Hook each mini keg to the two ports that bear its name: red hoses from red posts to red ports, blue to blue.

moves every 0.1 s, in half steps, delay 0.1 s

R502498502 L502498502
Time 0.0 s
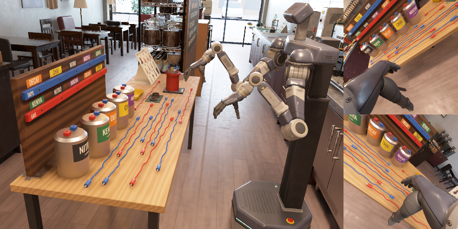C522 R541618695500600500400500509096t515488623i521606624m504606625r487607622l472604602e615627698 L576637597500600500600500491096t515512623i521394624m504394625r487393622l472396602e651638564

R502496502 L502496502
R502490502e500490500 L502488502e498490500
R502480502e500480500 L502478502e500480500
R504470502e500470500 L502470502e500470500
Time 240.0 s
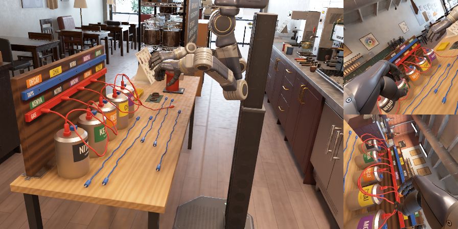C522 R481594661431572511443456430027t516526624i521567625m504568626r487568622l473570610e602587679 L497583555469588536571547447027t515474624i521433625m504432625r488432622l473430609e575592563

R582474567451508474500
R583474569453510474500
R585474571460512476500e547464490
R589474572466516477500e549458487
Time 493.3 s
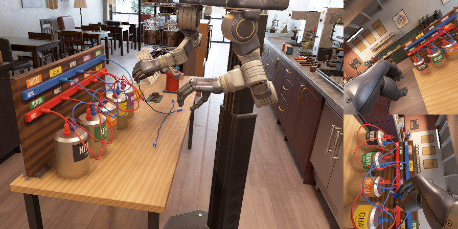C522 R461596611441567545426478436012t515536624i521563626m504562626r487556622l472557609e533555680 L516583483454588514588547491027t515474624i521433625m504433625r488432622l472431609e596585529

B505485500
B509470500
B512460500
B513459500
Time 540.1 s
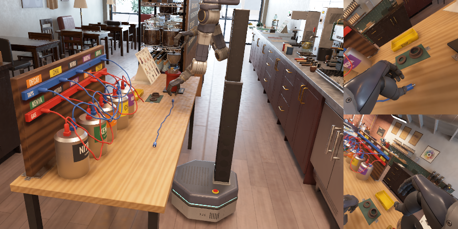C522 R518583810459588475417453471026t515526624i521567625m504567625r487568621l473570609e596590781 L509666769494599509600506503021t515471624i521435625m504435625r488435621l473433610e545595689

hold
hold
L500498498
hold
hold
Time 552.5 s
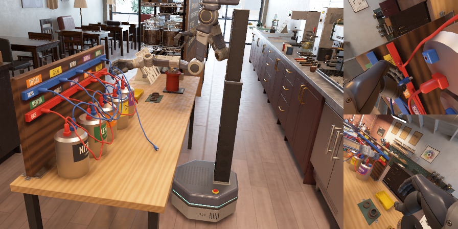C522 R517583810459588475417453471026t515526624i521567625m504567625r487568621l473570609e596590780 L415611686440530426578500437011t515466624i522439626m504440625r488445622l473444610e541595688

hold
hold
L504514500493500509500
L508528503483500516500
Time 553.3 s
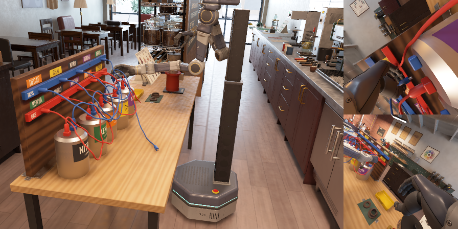C522 R518583810459588475417453471026t515526624i521567625m504567625r487568621l473570609e596590781 L416617687438512423578501437011t515466624i522439626m504440625r488445622l473444610e542595687

L502514500
L502510498
L502510500
L502510500
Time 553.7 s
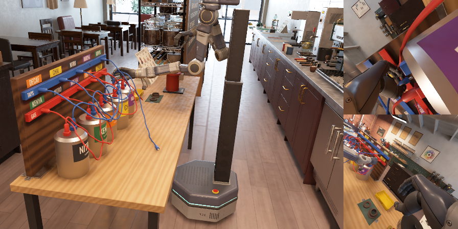C522 R517583810459588475417453471026t515526624i521567625m504567625r487568621l473570609e596590781 L416621687437510423577502437011t515466624i522439626m504440625r488445622l473444610e541595687

L502510498502500502500
L502510498502500504500
hold
hold
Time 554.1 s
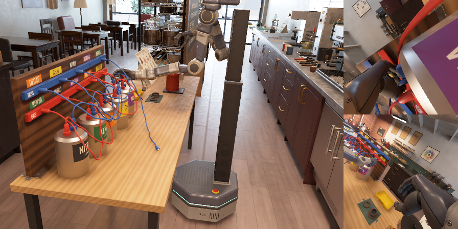C522 R518583810459588475417453471026t515526624i521567625m504567625r487568621l473570609e596590781 L416623687437510423577504437011t515466624i522439626m504440625r488445622l473444610e540595687

hold
L511484509504500496500
L522468518507500491500
L526462522507500491500
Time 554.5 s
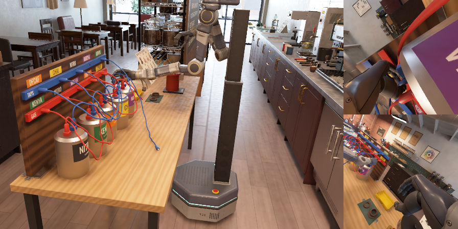C522 R518583810459588475417453471026t515526624i521567625m504567625r487568621l473570609e596590781 L417623687437510423577504437011t515466624i522439626m504440625r488445622l473444610e541595687

L528464524505500491500
L530468525507500489500
L530472525509500489500
L531478527509500489500
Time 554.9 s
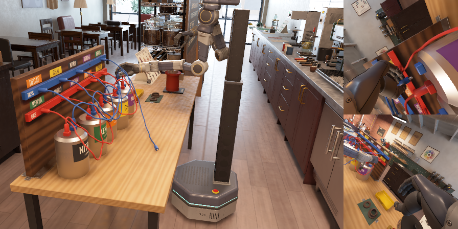C522 R518583810459588475417453471026t515526624i521567625m504567625r487568621l473570609e596590781 L422616693438519424577502437011t515466624i522439626m504440625r488445622l473444610e547596686

L531480527509500489500
L520488516
L506496503502500498500
L502498498
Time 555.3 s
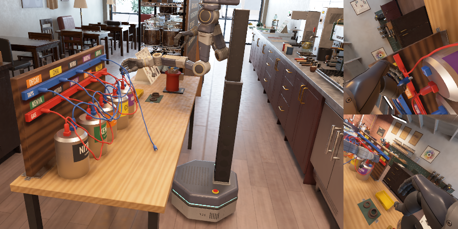C522 R518583810459588475417453471026t515526624i521567625m504567625r487568621l473570609e596590781 L429611699439529426577500437011t515466624i522439626m504440625r488445622l473444610e549596685

hold
hold
L506512501491498509500
L509528505481498516500
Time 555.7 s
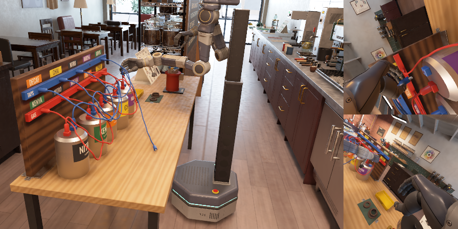C522 R517583810459588475417453471026t515526624i521567625m504567625r487568621l473570609e596590781 L429611699440530426577500437011t515466624i522439626m504440625r488445622l473444610e549596685

L511532507478500518500
L509530505480502518500
L506524503489502511500
L504518500496500504500
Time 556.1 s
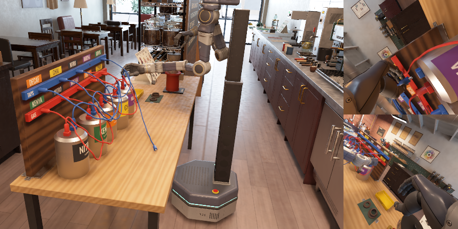C522 R518583810459588475417453471026t515526624i521567625m504567625r487568621l473570609e596590781 L430617700437511423578500437011t515466624i522439626m504440625r488444622l473444610e549596685

L502512498
L502510498
L502508500
L502510500
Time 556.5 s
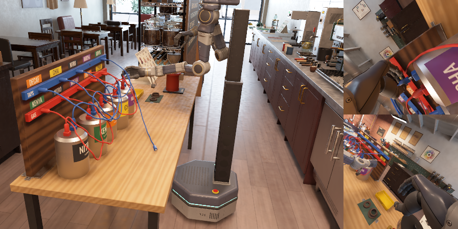C522 R518583810459588475417453471026t515526624i521567625m504567625r487568621l473570609e596590781 L431621700437508423578501437011t515466624i522439626m504440625r488444622l473444610e548596685

L502510498502500502500
L504510498504500504500
L504510498
hold
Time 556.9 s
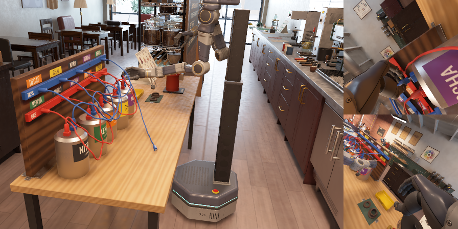C522 R518583810459588475417453471026t515526624i521567625m504567625r487568621l473570609e596590781 L431622700437508423577503437011t515466624i522439626m504440625r488444622l473444610e548596685

hold
Lt506460479i497524490m500513494r500503499l499501500
L502510498502500500500t507455473i497527487m501515493
L504520496504500504500i495528487
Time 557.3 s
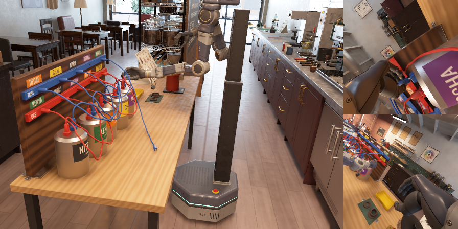C522 R518583810459588475417453471026t515526624i521567625m504567625r487568621l473570609e596590781 L431622700437508423577504437011t514466624i523439626m504440625r487444622l473444610e548596685

L505530491509500509500t508455472m501516493r501509496l500501500
L507534493511500511500i495529486
L507540493511500509500
L505538491t511455472i497530486m502519491r502511496l500501500
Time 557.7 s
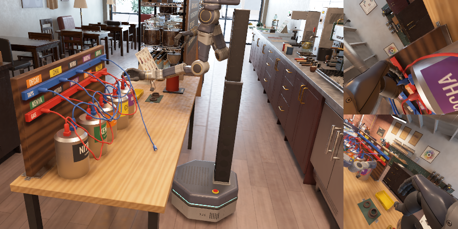C522 R518583810459588475417453471026t515526624i521567625m504567625r487568621l473570609e596590781 L431624701436506423577514437010t510464623i522440626m503438626r486442623l472445610e546596686

L503534492504500496500
hold
hold
hold
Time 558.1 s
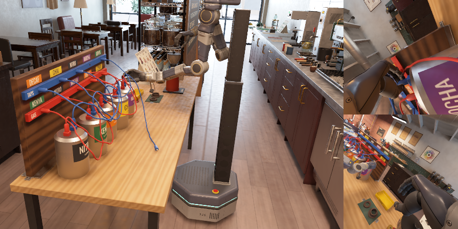C522 R518583810459588475417453471026t515526624i521567625m504567625r487568621l473570609e596590781 L431625701436506424576519438010t510464623i522440626m503438627r486443623l472446610e545595686

hold
hold
hold
hold
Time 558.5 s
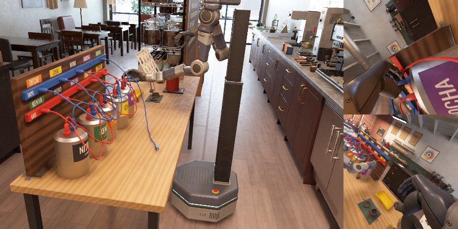C522 R518583810459588475417453471026t515526624i521567625m504567625r487568621l473570609e596590781 L431625701436506424576519438010t510464623i522440626m503438627r486443623l472446610e545595686

hold
hold
hold
L503528494
L503520494501500494500
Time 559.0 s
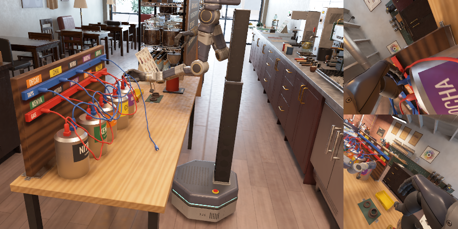C522 R518583810459588475417453471026t515526624i521567625m504567625r487568621l473570609e596590781 L431625701436506424576519438010t510464623i522440626m503438627r486443623l472446610e545595686

L502512496500500496500
L502504496500498498500
L502498498500498500500t511455473m502517492r503510496l500501500
L502498498t508465483i498522490m501513494r502505497l500497500
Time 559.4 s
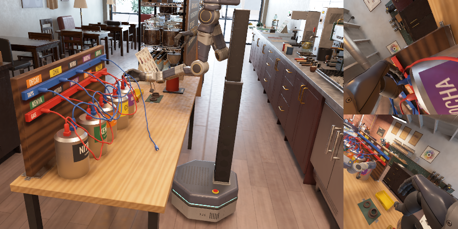C522 R518583810459588475417453471026t515526624i521567625m504567625r487568621l473570609e595590781 L431625701436506423576518438010t511464623i522440626m503439626r486444623l472446610e546596686

L502498498t505489496i499505496m500502497r501496498l500492500
Lt503507501i497494499m500494499r501491499l499486500
Lt502509501i493491500m500493500r501490499l500487500
Lt502511501i497493500m501494500r500492499
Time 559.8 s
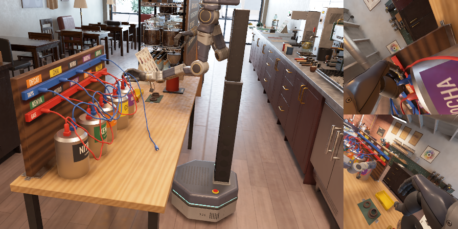C522 R518583810459588475417453471026t515526624i521567625m504567625r487568621l473570609e595590781 L431624700436506423576518438013t513466623i524438625m504437625r487439622l472439610e546596686

Lt501506500i498496500m500498500r500496500
Lt500501500i499499500r500499500
L506496501i500501500
L522488520502502500500i500501500r500501500
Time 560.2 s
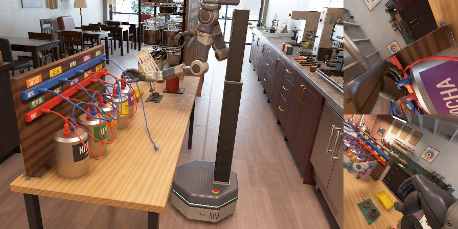C522 R517583810459588475417453471026t515526624i521567625m504567625r487568621l473570609e595590781 L431625701436506423576518438028t515475624i521432625m504432625r488431622l472430610e546596686

L538476541506504497500
L543456548513504491500
L542438546519506486500
L539430535523508484500
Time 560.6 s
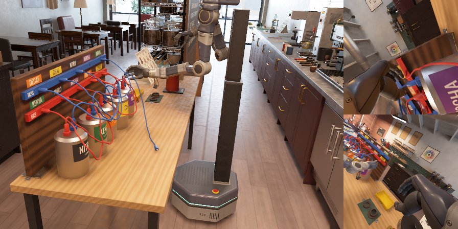C522 R518583810459588475417453471026t515526624i521567625m504567625r487568621l473570609e596590781 L437619708435512425576519437027t515474624i521433625m504432625r488432622l472430610e551596684

L534432521524508482500
L531440507524508480500
L534450499526508480500
L537460487528508477500
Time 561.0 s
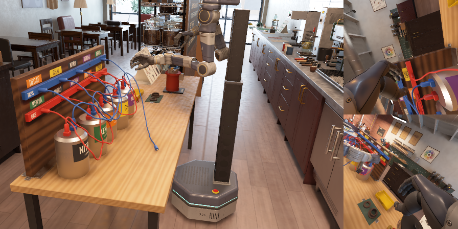C522 R518583810459588475417453471026t515526624i521567625m504567625r487568621l473570609e595590781 L445606714434535434574520436027t515474624i521433625m504432625r488432622l472430610e557596679

L540470476528506477500
L542478472528506477500
L541482470528506477500
L539484466526504480500
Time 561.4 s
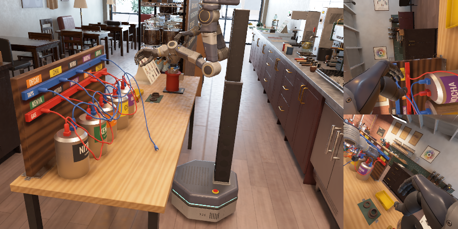C522 R518583810459588475417453471026t515526624i521567625m504567625r487568621l473570609e595590781 L454599710439559447574520436027t515474624i521433625m504432625r488432622l472430610e564595676

L537486466526504480500
L537486468526506482500
L537486470527506484500
L537486468527506484500e527490491
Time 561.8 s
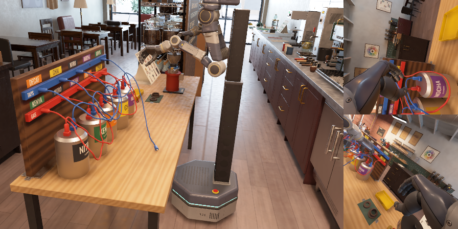C522 R518583810459588475417453471026t515526624i521567625m504567625r487568621l473570609e595590781 L462597704447577464575522437027t515474624i521433625m504432625r488432622l472430610e571593674

L537486468525508488500
L537486470523508490500
L537486470521508492500
L537486470520508494500
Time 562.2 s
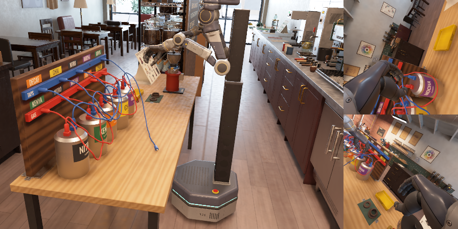C522 R518583810459588475417453471026t515526624i521567625m504567625r487568621l473570609e596590781 L470594698454587482574527438027t515474624i521433625m504432625r488432622l472430610e578590672

L537486468520508496500
L537484468520508496500
L537484468520508496500
L539484466522508496500
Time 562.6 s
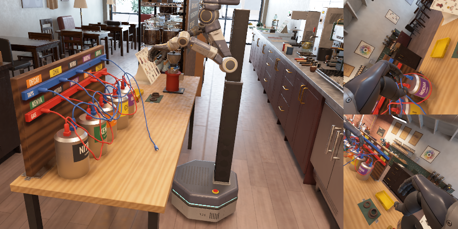C522 R518583810459588475417453471026t515526624i521567625m504567625r487568621l473570609e596590781 L479591691456590498571533438027t515474624i521433625m504432625r488432622l472430610e587587672

L545482462524506494500
L552480457527506491500
L556478453531506489500
L554478453533504487500
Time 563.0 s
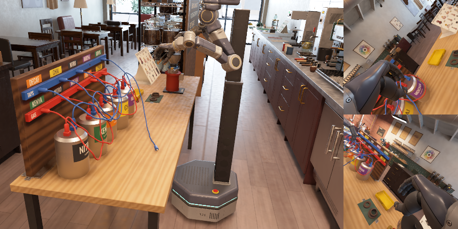C522 R518583810459588475417453471026t515526624i521567625m504567625r487568621l473570609e596590781 L489587683460590516569541441027t515474624i521433625m504432625r488432622l472430610e591585676

L547482462529502487500
L526490480517500490500
L508498495
hold
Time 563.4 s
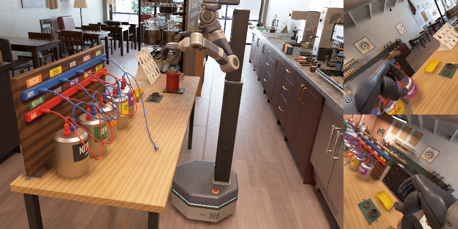C522 R518583810459588475417453471026t515526624i521567625m504567625r487568621l473570609e596590781 L499582675467588534571547448027t515474624i521433625m504432625r488432622l472430610e588587678

L500500500
hold
hold
hold
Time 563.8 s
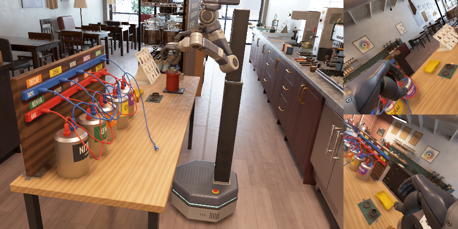C522 R518583810459588475417453471026t515526624i521567625m504567625r487568621l473570609e596590780 L499583675468588535572546448027t515474624i521433625m504432625r488432622l472430610e588587677

hold
L500500502
L500502504
hold
L502500500
hold
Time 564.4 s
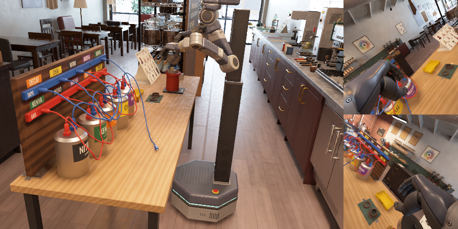C522 R518583810459588475417453471026t515526624i521567625m504567625r487568621l473570609e596590780 L499583676468588535572546448027t515474624i521433625m504432625r488432622l472430610e588587678

hold
B500502500
B502507502
B504514504
B505521506
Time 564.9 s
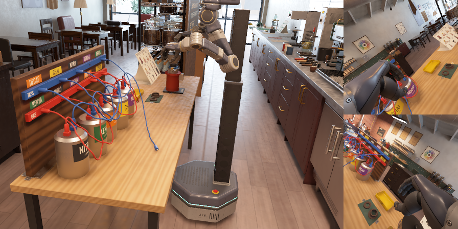C522 R517583809459588475417453470026t515526624i521567625m504567625r487568621l473570609e595590779 L499583675468588534572546448027t515474624i521433625m504432625r488432622l472430610e588587676

B506527508
B508534510
B509540512
B510545513
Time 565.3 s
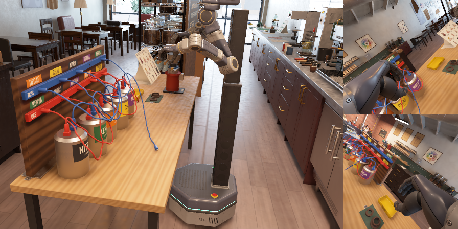C522 R511583796460588474418453468026t515526624i521567625m504567625r487568621l473570609e590590768 L496583662467588534573546450027t515474624i521433625m504432625r488432622l472430610e585587665

B512550515
B513554516
B513558517
B513561518
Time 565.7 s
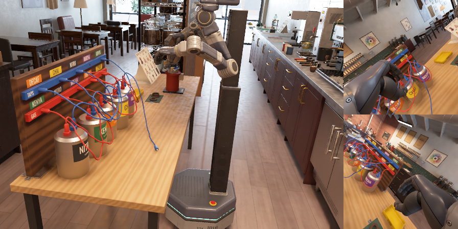C522 R500583772461588472419453465026t515526624i521567625m504567625r487568621l473570609e580590748 L491583637465588532575546454027t515474624i521433625m504432625r488432622l472430610e580587644

B514563518
B515564518
B515565519
B514564519
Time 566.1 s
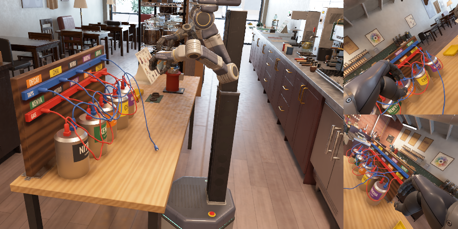C522 R487583736463588470421453460026t515526624i521567625m504567625r487568621l473570609e569590720 L486583600464588530578546459027t515474624i521433625m504432625r488432622l472430610e575587617

B514563519
B514562518
B513559517
B513555516
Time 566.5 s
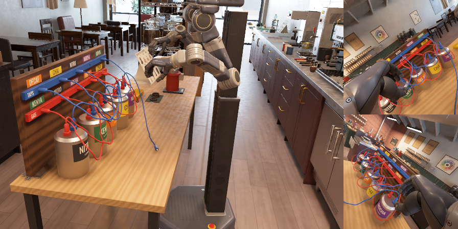C522 R477583707465588468424453456026t515526624i521567625m504567625r487568621l473570609e560590692 L484583571462588528580546463027t515474624i521433625m504432625r488432622l472430610e571587590

B512552515
B511547514
B509542513
B508536511
